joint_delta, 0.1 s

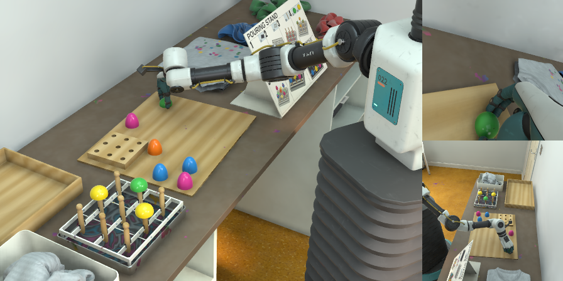R joints 11 57 56 20 -71 81, 306 -777 24, 0 0 -100, -16 -99 0, 38, tips 15 18 125, 24 71 126, 6 71 126, -10 40 66, -22 39 59. Torso joints 340. Base. Camera 921 855 1025, -36 -75 -56, -90 43 0

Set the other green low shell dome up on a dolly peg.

R498502502502499501483t500511498i499496499m500497498r500500497l501500497 B500500500
